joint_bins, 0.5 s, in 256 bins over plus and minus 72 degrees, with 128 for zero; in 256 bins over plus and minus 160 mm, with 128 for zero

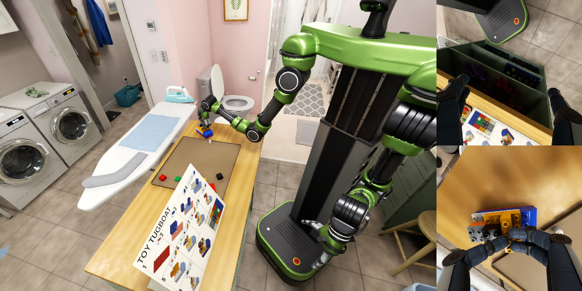R joints 67 17 97 -11 -72 -161, 285 -739 70, 6 -4 -100, -7 100 -5, 0, tips 0 -9 129, 12 8 130, -12 8 131. L joints 6 -16 142 -9 -101 -128, 360 211 105, 4 -40 -92, 56 77 -31, 126, tips 0 75 145, 12 -74 147, -12 -74 147. Torso joints 641. Base. Camera 787 325 880, -37 -66 -65, -84 54 -6

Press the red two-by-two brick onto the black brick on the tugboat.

121 127 132 124 126 132 75 128 115 129 128 142 129 128 143 128 128 128 128 128 128 128 255 128 128 128 128 128 128 128 128 128 128 128 128 128
